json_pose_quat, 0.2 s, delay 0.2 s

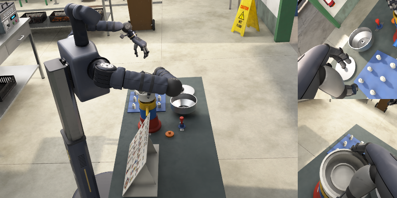R 401 30 276, -30 11 -95, 28 96 2, 96, tips 16 -18 120, 21 113 120, 4 106 125, -12 102 122, -28 103 103. L 540 342 365, -2 -2 -100, -57 82 0, 47, tips 15 -15 124, 24 -78 126, 6 -78 126, -10 -40 66, -21 -39 60. Base. Camera -336 -1480 1336, 37 74 -55, 87 -49 -7
{"right": {"position": [0.401, 0.030, 0.276], "rotation": [0.156, -0.138, -0.977, -0.034], "gripper": 0.096, "thumb": [0.016, -0.018, 0.120], "index": [0.021, 0.113, 0.120], "middle": [0.004, 0.106, 0.125], "ring": [-0.012, 0.102, 0.122], "little": [-0.028, 0.103, 0.103]}, "left": {"position": [0.540, 0.342, 0.365], "rotation": [0.013, 0.298, -0.955, 0.005], "gripper": 0.047, "thumb": [0.015, -0.015, 0.124], "index": [0.024, -0.078, 0.126], "middle": [0.006, -0.078, 0.126], "ring": [-0.010, -0.040, 0.066], "little": [-0.021, -0.039, 0.060]}, "base": [0.000, 0.000, 0.000]}

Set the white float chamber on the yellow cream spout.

{"right": {"position": [0.403, 0.031, 0.273], "rotation": [0.167, -0.143, -0.976, -0.005], "thumb": [0.014, -0.004, 0.123], "index": [0.020, 0.090, 0.126], "middle": [0.005, 0.096, 0.126], "ring": [-0.012, 0.099, 0.123], "little": [-0.028, 0.104, 0.103]}, "left": {"ring": [-0.010, -0.040, 0.065]}}
